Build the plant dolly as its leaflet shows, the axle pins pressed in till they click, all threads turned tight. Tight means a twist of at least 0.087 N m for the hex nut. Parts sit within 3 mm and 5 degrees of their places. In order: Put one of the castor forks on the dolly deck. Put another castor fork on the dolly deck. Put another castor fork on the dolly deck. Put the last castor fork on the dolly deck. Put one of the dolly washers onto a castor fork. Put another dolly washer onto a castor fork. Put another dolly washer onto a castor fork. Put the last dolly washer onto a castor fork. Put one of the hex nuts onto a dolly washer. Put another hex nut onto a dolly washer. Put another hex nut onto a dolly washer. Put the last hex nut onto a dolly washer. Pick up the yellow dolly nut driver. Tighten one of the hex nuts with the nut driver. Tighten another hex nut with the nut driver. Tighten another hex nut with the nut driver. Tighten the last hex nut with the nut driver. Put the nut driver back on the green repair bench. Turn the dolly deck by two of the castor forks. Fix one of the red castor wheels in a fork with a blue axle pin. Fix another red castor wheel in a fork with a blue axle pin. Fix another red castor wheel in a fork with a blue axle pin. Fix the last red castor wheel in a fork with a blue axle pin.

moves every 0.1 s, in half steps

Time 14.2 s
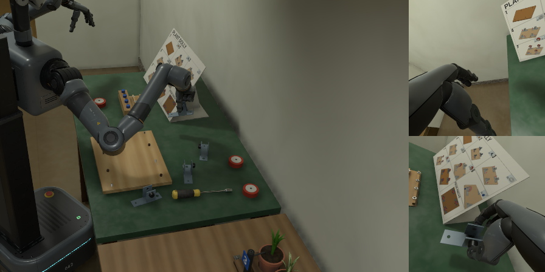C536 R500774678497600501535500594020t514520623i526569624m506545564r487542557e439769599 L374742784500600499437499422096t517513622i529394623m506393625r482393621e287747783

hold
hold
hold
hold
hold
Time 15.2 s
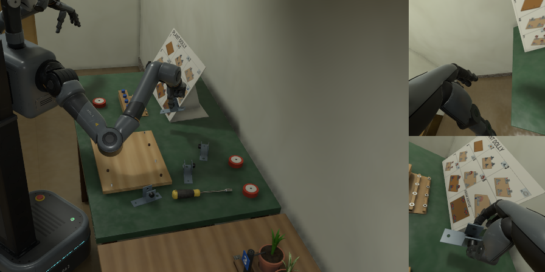C536 R491774685500600500530500595021t515520623i526569624m506545563r486543556e438770600 L359742780499600499444499417096t517513622i529394623m506393625r482393621e267747767

B451497567
B452497564
B458498556
B467498544
B478499529
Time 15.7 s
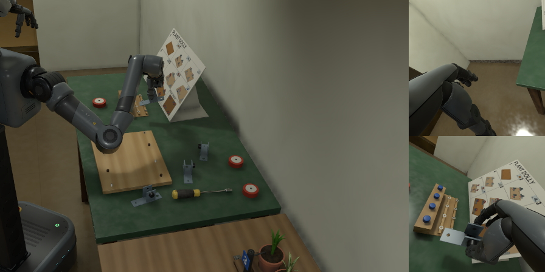C536 R466773700500600501506499600021t517520623i526569624m506545563r486543556e437769605 L315741758500600499466500406096t517513622i529394623m506393625r482393621e233748729

R504502501 B490499510
L507502504 B493500492
L507502504 B486500477
R503500494 B473500463
L497494489 B462501451
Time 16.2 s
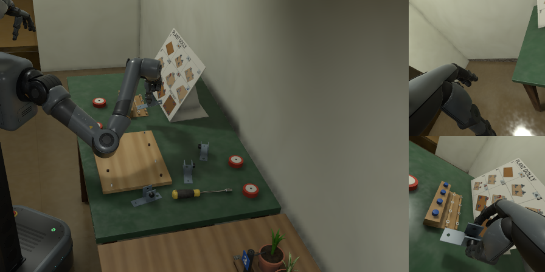C536 R466775688500600499509501600021t517520623i526569624m506545563r486543556e433770593 L317742752500600498464498407096t517513622i529394623m506393625r482393621e234747724

L497494489 B454502439
B448503430
R501500499 L503500500 B444504425
R499498499 B442504424
B443504426
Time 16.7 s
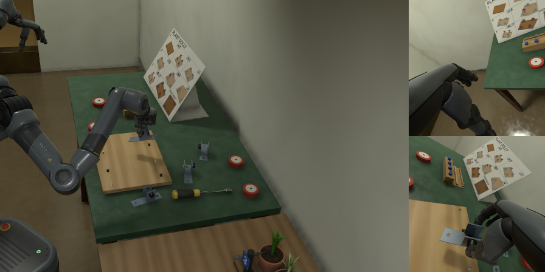C536 R465774630500600500531500595021t517520623i526569624m506545563r486543556e407770540 L334742725500600499444499417096t517513622i529394623m506393625r482393621e249747717

B446504431
B451503438
B459503449
L499502504 B468502461
B479501474
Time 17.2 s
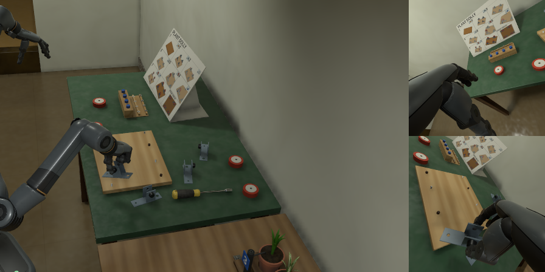C536 R447774568500600501554499584021t517520623i526569624m506545563r486543556e375770500 L345741693500600499425499434096t517513622i529394623m506393625r482393621e259747708

R501500507 L500502506 B490501491
R504500510 L500504508
hold
R501500501
hold
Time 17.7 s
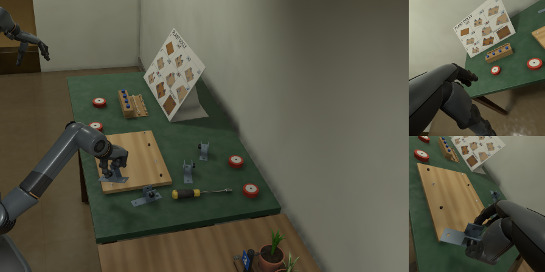C536 R446774565500600500555500584021t517520623i526569624m506545563r486543556e372770497 L344742692499600499424499435096t517513622i529394623m506393625r482393621e258748707

R497498497
hold
hold
hold
hold
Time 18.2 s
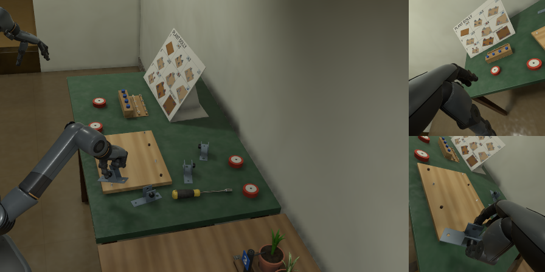C536 R446774565500600500555500584021t517520623i526569624m506545563r486543556e372770497 L344742691499600499424499435096t517513622i529394623m506393625r482393621e259747707

R493498513501488501500 B500500500
R487498532500474503500
R480498554500458506500
R473498569499446507500
R467498580499436510500
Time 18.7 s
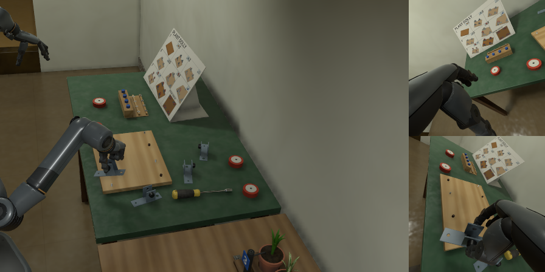C536 R441774575496600499528502596021t517520623i526569624m506545563r486543556e379767501 L344742691500600499424499435096t517513622i529394623m506393625r482393621e259747707

R464498586499432510500
R464498589499430510500
R464498589497432508500
R463498590494432508500
R460498590494430508500e560466590
